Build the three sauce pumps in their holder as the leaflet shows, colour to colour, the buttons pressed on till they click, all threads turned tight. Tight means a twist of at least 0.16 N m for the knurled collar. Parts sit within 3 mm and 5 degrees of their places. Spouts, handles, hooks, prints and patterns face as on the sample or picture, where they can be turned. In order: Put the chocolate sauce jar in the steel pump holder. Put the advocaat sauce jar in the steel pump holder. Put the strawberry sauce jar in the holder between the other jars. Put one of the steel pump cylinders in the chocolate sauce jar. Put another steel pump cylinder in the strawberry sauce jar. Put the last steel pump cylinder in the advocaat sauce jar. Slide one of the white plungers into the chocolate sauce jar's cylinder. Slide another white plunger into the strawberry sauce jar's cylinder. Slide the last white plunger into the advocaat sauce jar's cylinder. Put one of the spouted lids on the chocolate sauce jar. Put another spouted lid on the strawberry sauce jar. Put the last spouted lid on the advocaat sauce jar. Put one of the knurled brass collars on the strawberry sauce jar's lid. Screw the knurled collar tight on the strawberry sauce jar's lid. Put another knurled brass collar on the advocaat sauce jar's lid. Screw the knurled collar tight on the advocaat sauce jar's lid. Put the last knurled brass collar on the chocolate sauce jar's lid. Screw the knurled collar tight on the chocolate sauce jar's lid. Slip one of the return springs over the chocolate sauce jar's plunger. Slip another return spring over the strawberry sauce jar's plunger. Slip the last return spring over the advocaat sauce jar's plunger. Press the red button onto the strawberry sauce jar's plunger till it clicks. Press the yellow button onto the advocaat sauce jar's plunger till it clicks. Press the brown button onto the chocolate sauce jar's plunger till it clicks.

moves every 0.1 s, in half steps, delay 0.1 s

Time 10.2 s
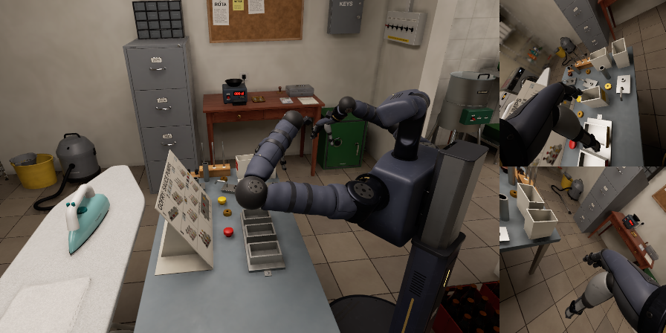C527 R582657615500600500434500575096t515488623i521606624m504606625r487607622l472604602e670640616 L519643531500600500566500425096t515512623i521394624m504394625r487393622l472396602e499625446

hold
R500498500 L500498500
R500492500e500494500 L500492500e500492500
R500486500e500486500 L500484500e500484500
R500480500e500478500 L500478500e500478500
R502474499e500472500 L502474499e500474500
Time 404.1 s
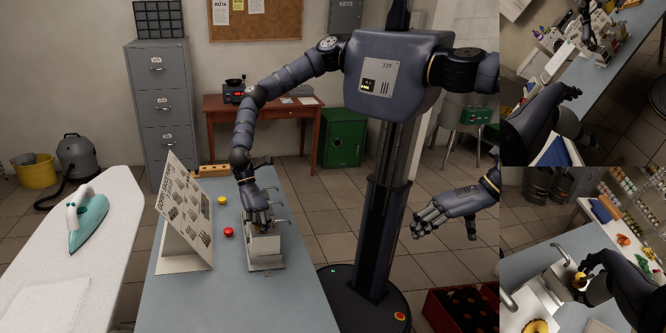C527 R504666465499600500547501412039t515520624i524574626m506573625r490540566l479539560e502588557 L607622399500600500597500476096t515512623i521394624m504394625r487393622l472396602e699552420

hold
Rt500504500i500494500m500496500
hold
Rt500504500i500494500m500496500
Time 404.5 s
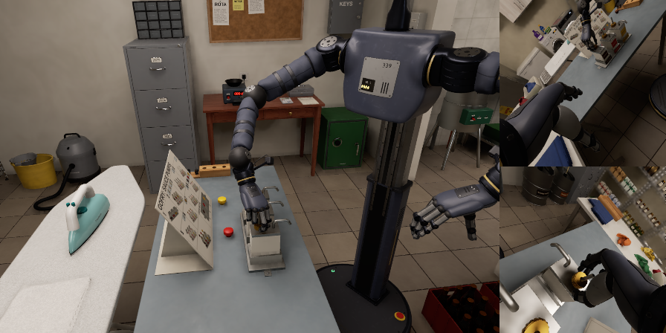C527 R504666465499600500546501411035t515522624i524571626m506572625r490540566l479539560e502587557 L607622399500600500597500476096t515512623i521394624m504394625r487393622l472396602e699552420

Rt500504500i499500500m500501500
hold
Rt500506499i499495499m500497499r500500499l500500499
Rt501514496i499489498m500492498r500500497l500500497
Rt502521493i499486496m500488496l501500497
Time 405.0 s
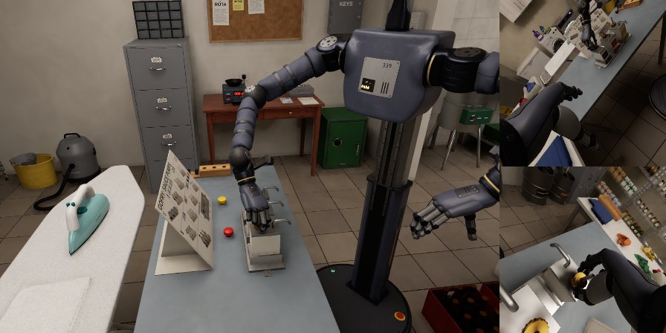C527 R504666465499600500546501411030t515525624i523570626m506571625r490540566l479539560e502587557 L608622399500600500597500476096t515512623i521394624m504394625r487393622l472396602e699552420

R502500499500512500500m500490497r500500497
R500500500500532500500t502521493i498487496m500490497r500500497l501501497
R500498500500548500500t502518495i498489497m500493498r500500497
R501498502500554500500t503515496i499491498m500494498r500500497l500500498
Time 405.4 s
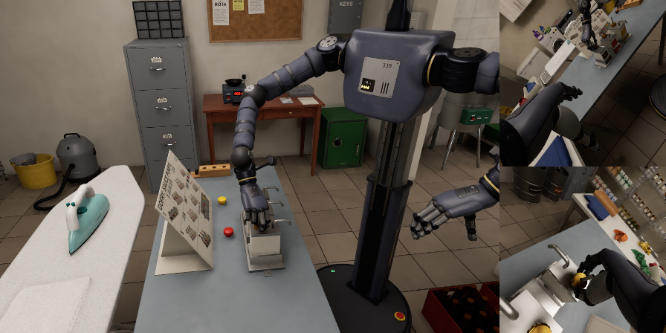C527 R504666465499600500536501407026t514526624i524567625m506568624r490540562l479539556e501587559 L607622399500600500597500476096t515512623i521394624m504394625r487393622l472396602e699552420

R501500502500554500500i499491498r500500497l500500498
R503500500499554498500l500500498
R503500500500560500500t504515496r500501498l500501498
R503500500500570500500t505516496i498490498
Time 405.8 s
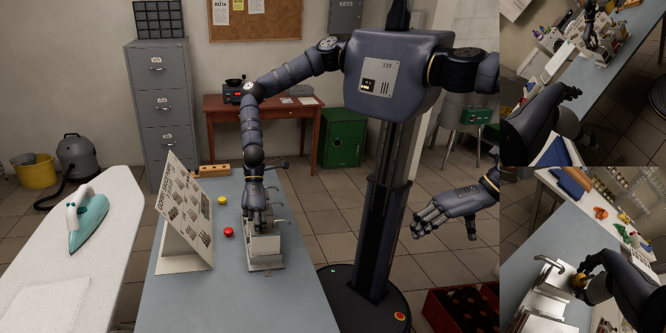C527 R504666465500600500498500400027t513526624i524567625m506568625r491540559l479540553e500586562 L607622399500600500597500476096t515512623i521394624m504394625r487393622l472396602e699552420

R502500499500580500500t505520495i498488497m499491498r499501499l500501499
R502500499500592500500t505522494i498487497m499490497r499501499l500501499
R502500499500602500500i498487496
R502500499501606502500r500501499l500501499
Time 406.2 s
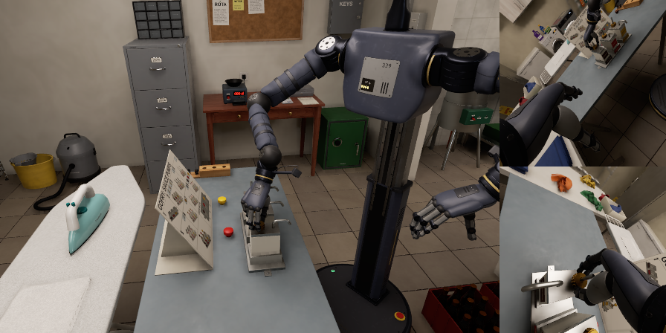C527 R504666465500600500443500418026t514527624i524568626m506568625r490541557l479541552e507598563 L607622399500600500597500476096t515512623i521394624m504394625r487393622l472396602e699552420

R502500499501608502500r500501499e553542426
R502500499500608500500
R500500500502608499500
R501500502503608497500
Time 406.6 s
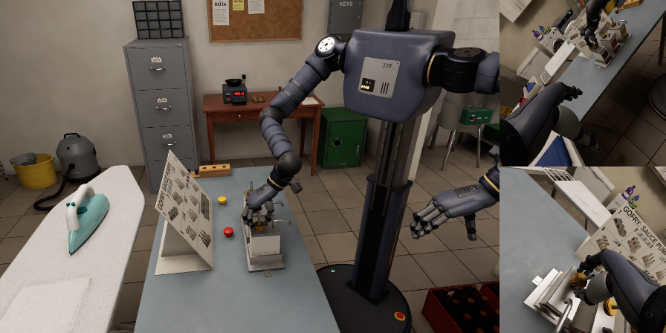C527 R504666464500600499401500483026t514527624i524567626m505568625r490542556l478542551e519608549 L607622399500600500597500476096t515512623i521394624m504394625r487393622l472396602e699552420

R503500500503606500500e560496403
R503500500503592500500
R503500500502572499500e533478432
R504500502502542499500
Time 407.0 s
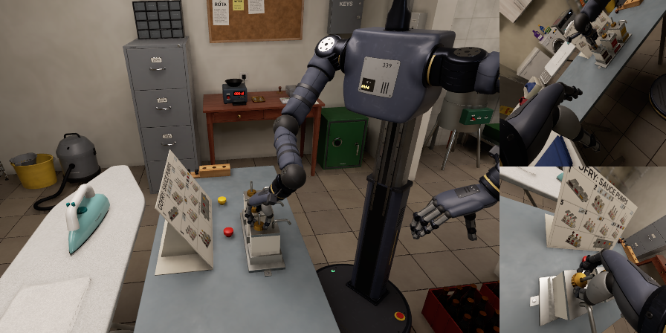C527 R504666464500600499417500555026t514526624i524567626m505567625r490542556l478542551e531609531 L608622399500600500597500476096t515512623i521394624m504394625r487393622l472396602e699551420

Rt506522493r500501500
Rt505516495i498490497m501494498r500501499
Rt504515496m501495498
hold
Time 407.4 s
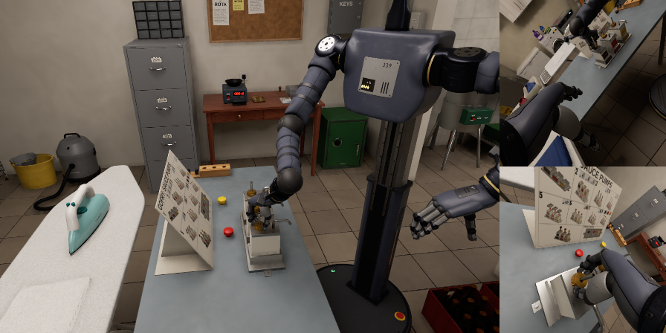C527 R505666465500600500428500570026t516526624i524568626m506567625r490543556l478542551e533607526 L607622399500600500597500476096t515512623i521394624m504394625r487393622l472396602e699551420

Rt501509498i499494499m500497499
R500500500500498500500t500501500i500499500m499499500
R500500500500494500500t500499500i500501500m499501500
R500500500500490500500t500498500i500502500m500502500
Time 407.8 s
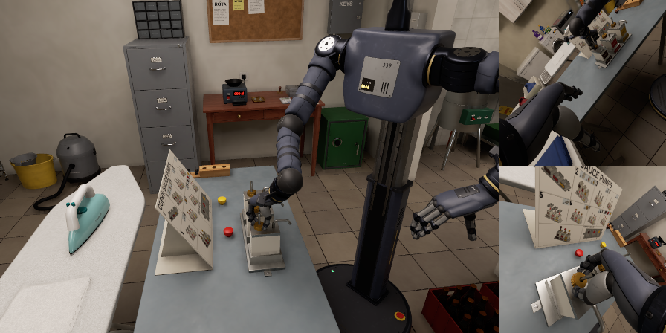C527 R505666465500600500428500569028t516526624i524569626m506568625r490543556l478542551e533607526 L607622399500600500597500476096t515512623i521394624m504394625r487393622l472396602e699551420

R500500500500480500500t500497500i500503500m500504500
R500500500500462500500t500495500i500504500m500505500r500499502l500499501
R500500500500438500500t499496500m501504500r500498506l500498504e463508553
R498500501500414500500m501502500r500499504l501497504
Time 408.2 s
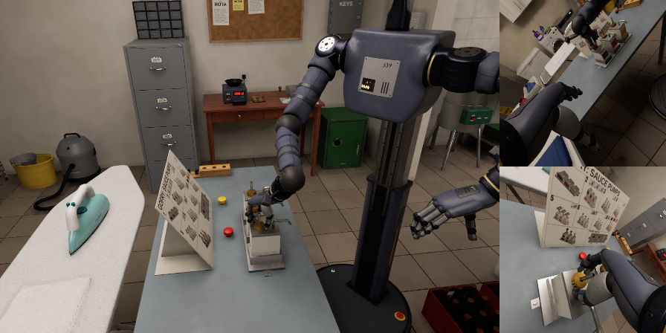C527 R505666464500600500417500556035t516522624i524572626m506572625r490542556l478542551e531608530 L608622399500600500597500476096t515512623i521394624m504394625r487393622l472396602e699551420

R498500504500398500500r500499503l501499505
R501500504500392500500r500499505e436484593
R500500503500390500500l500500503
R500500500500390497500r500500504
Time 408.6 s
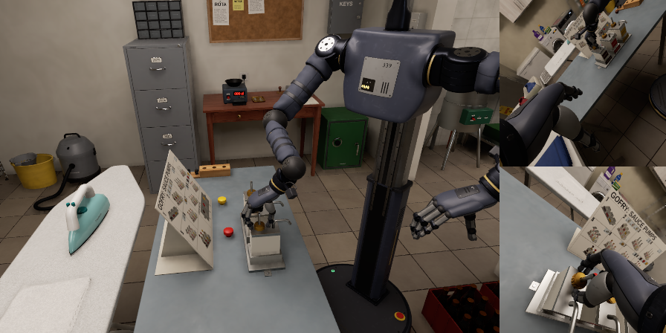C527 R505666465499600501401500487040t515520624i524574626m506574625r490540562l479539556e519607547 L608622399500600500597500476096t515512623i521394624m504394625r487393622l472396602e699551420

R500500500500390497500i500499499l500500502e443452569
R500498500499390498500
R497498500499398498500
R497498500499414498500e462440510
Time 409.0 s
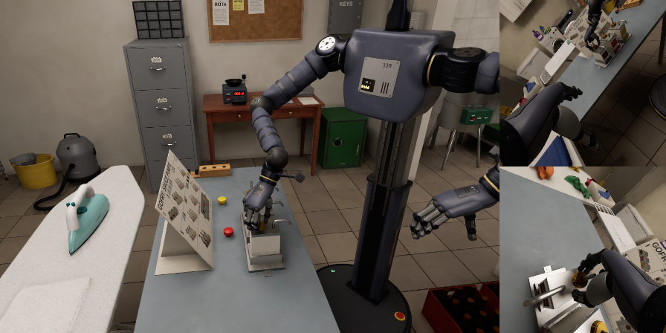C527 R505666465499600502443501418039t515520624i524573625m507574625r490540566l478539559e507598562 L608622399500600500597500476096t515512623i521394624m504394625r487393622l472396602e699552420

R496496498497428497500
R496496498497436497500
R495498497499442498500
R493498498498446501500
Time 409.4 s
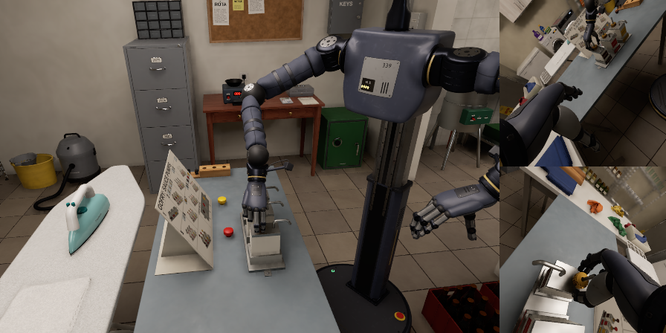C527 R505666465500600501497501400039t515520624i524573625m507574625r490540566l478539559e500586562 L607622399500600500597500476096t515512623i521394624m504394625r487393622l472396602e699552420

R496496498498460501500
R500498500
hold
hold
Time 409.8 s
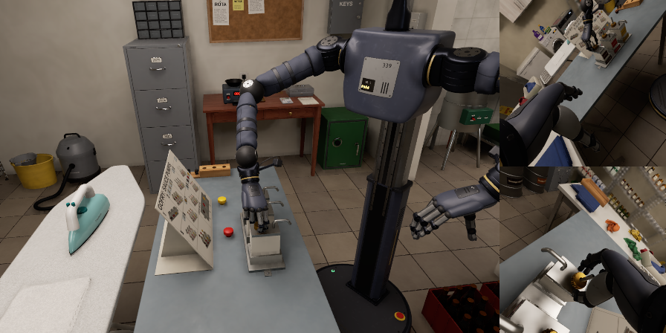C527 R504666465499600500525500403039t515520624i524573625m507574625r490540566l478539559e499583559 L607622399500600500597500476096t515512623i521394624m504394625r487393622l472396602e699552420

Rt500501500
Rt500505500i500496500m500495500
hold
Rt500504500m500495500
Rt500504500i500496500m500495500
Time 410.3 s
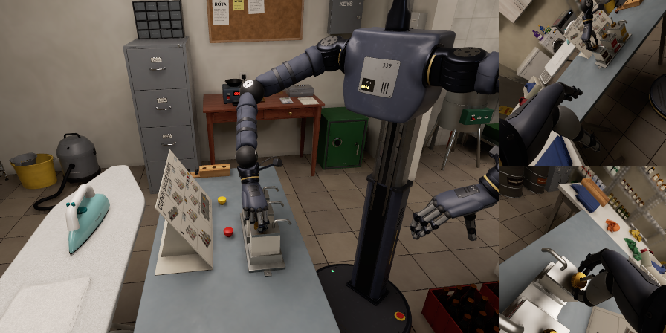C527 R504666465499600500525500403032t515524624i524570625m506571625r490540566l478539559e499583559 L608622399500600500597500476096t515512623i521394624m504394625r487393622l472396602e699552420

Rt500504500m499500500
Rt500499500i500499500m500501500
Rt500508498i499498499m500495498r500500499
Rt501517495i499494498m500491497r500500497l501500497
hold
Rt501515496i499493499r500500497
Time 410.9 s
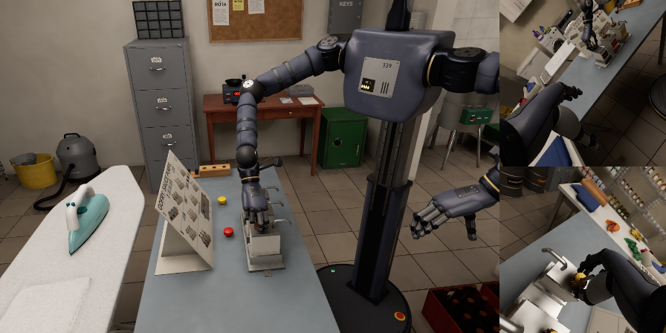C527 R504666465499600500525501403028t515526624i524568625m506569625r490540565l479539559e499583559 L607622399500600500597500476096t515512623i521394624m504394625r487393622l472396602e699552420

R500500500500512500500m500492498r500500497l501500498
R500500500500532500500t501515496m500491497l500500498
R501500502500548500500r500500497l500500498e500506516
R501500502500554500500l500500498
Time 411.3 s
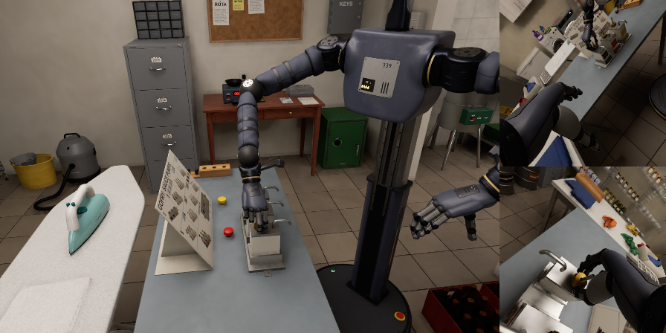C527 R504666465499600500514501401027t515527624i524568625m507569625r490540561l479540555e499582559 L608622399500600500597500476096t515512623i521394624m504394625r487393622l472396602e699552420

R500500500500558500500t502517495i499493498m499491497r500501497l500501498
R500500500500558500500t503519495i499492498m499490497l500501498
R502500499500568500500t503521493i498491497m499489496l500501498
R502500499500590500500r499501499
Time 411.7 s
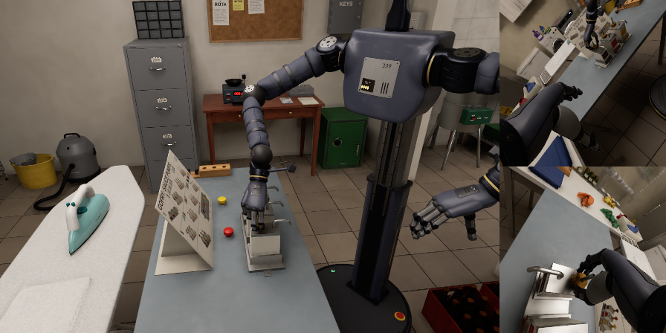C527 R505666465500600501473501404026t515527624i524567625m506569625r490541558l479540553e502590563 L607622399500600500597500476096t515512623i521394624m504394625r487393622l472396602e699552420

R500500500500608500500r499501499l500501499e547560462
R499500498500616500500i499490498
R500500497501618502500
R502500499501618502500r500501499e562536409
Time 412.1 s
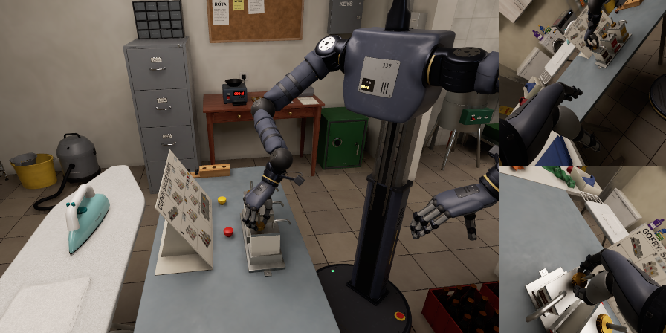C527 R504666465501600500415501448026t516527624i523568625m506568625r490542557l478541551e511602557 L607622399500600500597500476096t515512623i521394624m504394625r487393622l472396602e699552420

R502500499501616502500
R500500500503616500500
R501500502502608499500
R503500500502590499500e547482418
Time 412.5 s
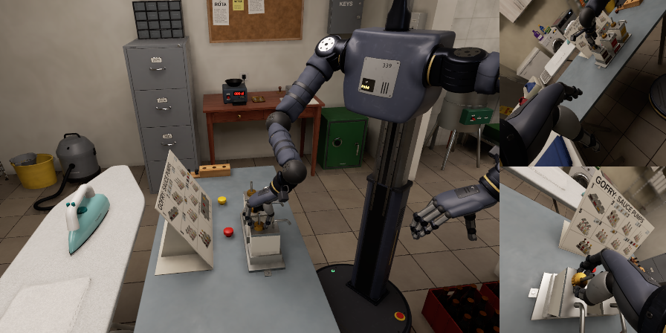C527 R504666465500600500405500532026t516527624i524567625m506568625r490542556l478542551e526608537 L608622399500600500597500476096t515512623i521394624m504394625r487393622l472396602e699552420

R503500500502564499500
R501498502500532500500e507484471
R501498502500510500500
Rt500520494
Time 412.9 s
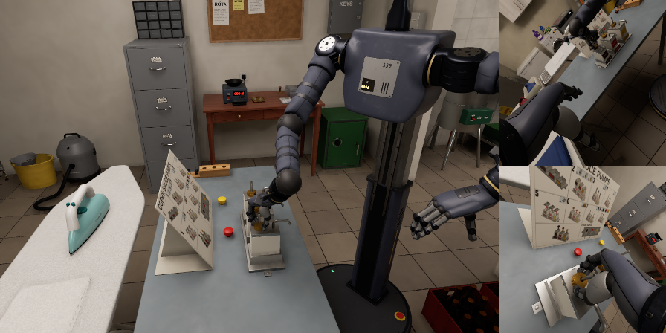C527 R504666465500600500432500573026t516527624i524568625m506568625r490543556l478542551e532605525 L607623398500600500597500476096t515512623i521394624m504394625r487393622l472396602e699552420

hold
R502500499500498500500t500513497i499494498m500493498
R502500499500496500500t500502500i500499500m500499500
R501498502500494500500t500499500i500501500m500501500
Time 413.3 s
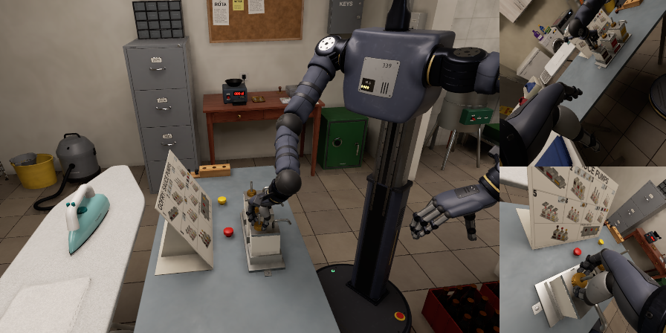C527 R504666465500600500432500574026t516527624i524567625m506568625r490543556l478542551e532605524 L607622399500600500597500476096t515512623i521394624m504394625r487393622l472396602e699552420

R501500502500490500500t500498500i500503500m500503500
R501500502500482500500t500497500i500503500m500504500
R498500501500464500500t500497500i500504500m500504500
R498500501500442500500m500502500
